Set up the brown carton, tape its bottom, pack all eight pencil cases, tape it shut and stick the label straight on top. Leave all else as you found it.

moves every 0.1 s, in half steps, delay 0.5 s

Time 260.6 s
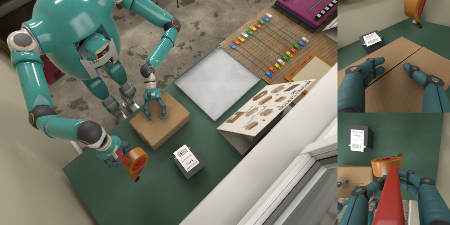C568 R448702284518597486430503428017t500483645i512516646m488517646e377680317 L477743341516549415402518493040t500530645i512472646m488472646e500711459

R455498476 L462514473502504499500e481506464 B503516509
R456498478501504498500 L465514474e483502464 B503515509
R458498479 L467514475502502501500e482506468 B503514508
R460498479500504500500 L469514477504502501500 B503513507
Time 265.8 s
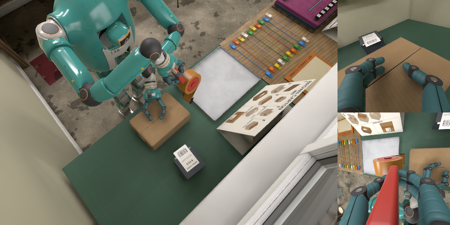C568 R505687366538591513437536432017t500483645i512516646m488517646e423674338 L477744341514549414402517493038t500528645i512472646m488472647e505716457

Lt500506502m500502500
hold
R504514509497502505500
R513542530492504516500
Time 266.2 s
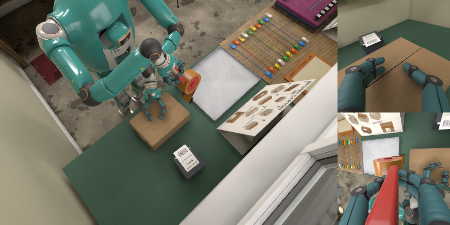C568 R505687365538591513437536432017t500483645i512516646m488517646e423674338 L477744341514549414402517493038t500528645i512472646m488473647e505716457

R519564546487506526500
R520570551482506528500
R519562538482506528500 Lm500501500
R521546516484504529500
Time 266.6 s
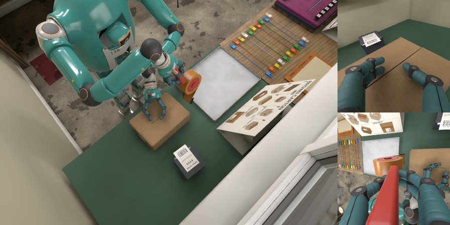C568 R505688365538591513437536432017t500483645i512516646m488517646e423674338 L477744341514549414402517493038t500528645i512472646m488473646e505716457

R519530497486504531500
R519520491486504531500
R515514491482504528500i500485494m500487496
R507506496478502527500 Lt500507501
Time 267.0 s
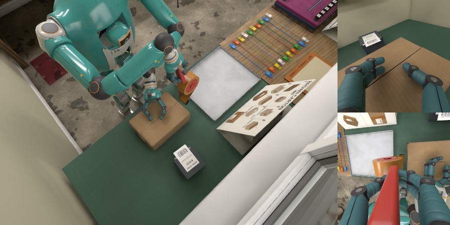C568 R508700374522597503429518432017t500483645i512516646m488517646e432674346 L477744341514549414402517493038t500528645i512472646m488473646e505716457

R503500497474502526500
R502500494472504528500
R494492490477504523500t500524490i500491496m500493497 Lm500500501
R486478484489502511500t500529488 Lt500506502m500499501
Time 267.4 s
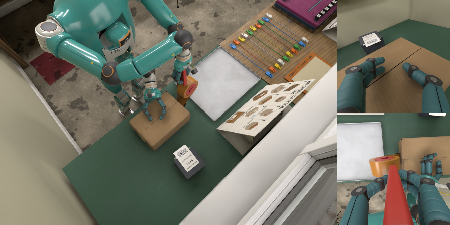C568 R511707376502600492426496433016t500483645i512516646m488517647e443669360 L477744341514549414402517493038t500528645i512472646m488473646e505716457

R479466476498502501500t500532486i500493497m500495498e490480468
R476464473498502499500t500534485i500492497m500493498e485476457 Lt500505502
R476466475498500501500t500535484m500493497e483474462 Lm500498501
R475468477499500502500e486478467
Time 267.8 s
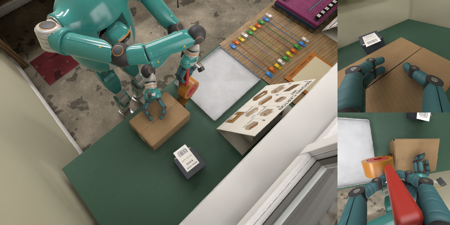C568 R513708376481595477428470437018t500476646i512511644m488511645e451663378 L477744341515549414402517493039t500529645i512472646m488473646e505716457

R478466475500502500500e483476469 Lt500505501m500498500
R478468475501502498500e482472468 Lt500504501m500497500
R478472474505500495500e476474458
R479474472513500489500e465476445
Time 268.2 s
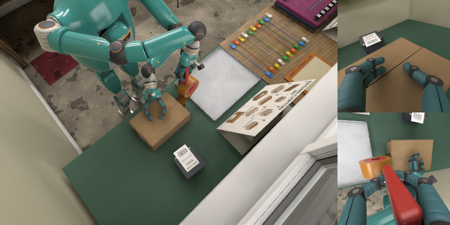C568 R512703375482596477428471437019t500474647i512509644m488510645e449659374 L477744341515548414402517493039t500529645i512472646m488474647e505716457

R480480474518500486500t500533485i500492497m500494498e456482439
R481480476521498483500e450484439
R484484481519498484500t500527487m500490496e455490451 Lm500498500
R492488490509500490500t500523489i500487495e476492475
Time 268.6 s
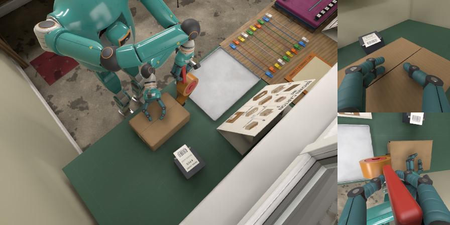C568 R508696372488598482427479435018t500475646i512510644m488510645e444654363 L477743341514548414402517493039t500529646i512472646m488473647e505716457

R499496496502500499500t500520490
Rt500519491
Ri500487495m500488496 Lm500500501
R494498490503500495500t500519491 Lt500504501
